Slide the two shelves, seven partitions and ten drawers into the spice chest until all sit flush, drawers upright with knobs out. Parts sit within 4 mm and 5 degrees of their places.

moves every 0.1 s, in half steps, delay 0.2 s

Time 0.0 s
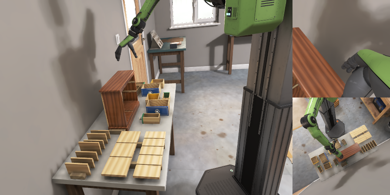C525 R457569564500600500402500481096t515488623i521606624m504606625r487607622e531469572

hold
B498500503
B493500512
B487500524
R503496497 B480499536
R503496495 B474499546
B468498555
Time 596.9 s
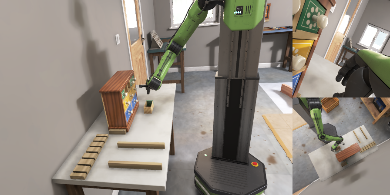C525 R484632573479586547502452588023t515528624i524566625m506566626r490540566e534563572

R502494608521472462500
R500502602516470459500
R499510598512468457500
R498516594509470457500
R499520588506470457500
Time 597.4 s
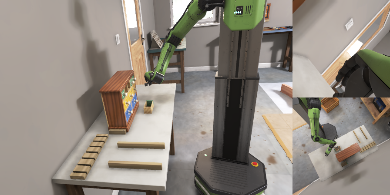C525 R486629604492579561463441572023t515528624i524566625m506566626r490540566e536552589

R500522582503470456500
R504524582501468456500
R507524579501468456500
R512522575499468457500
R512522572496468457500
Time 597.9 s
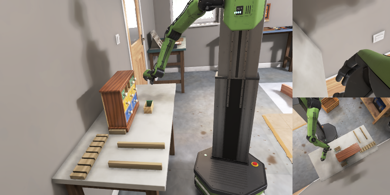C525 R486635628506576565423462552023t515528624i524566625m506566626r490540566e538543598

R515518570495466458500
R520514566493466459500
R523510564492464461500
R526506561489462460500
R529500556487462464500
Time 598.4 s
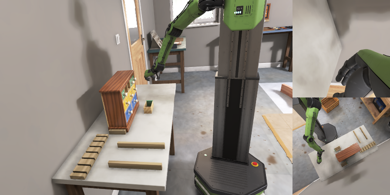C525 R491640648516573566403499525023t515528624i524566625m506566626r490540566e541539603

R534494552485462466500
R538490547484460467500
R544484542483458470500
R547476536482458471500
R551468531480456475500
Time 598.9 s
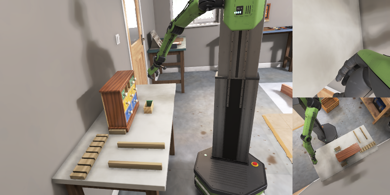C525 R499640663518575563406533487023t515528624i524566625m506566626r490540566e544536607

R556462525477456478500
R561456515477456480500
R560450508475458484500
R561446502474460487500
R552450497478468492500
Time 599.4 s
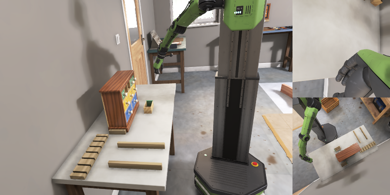C525 R513631671511583555430545445023t515528624i524566625m506566626r490540566e549536609

R542456495482474494500
R531466491486480496500
R523474494489486496500
R513486494493492498500
hold
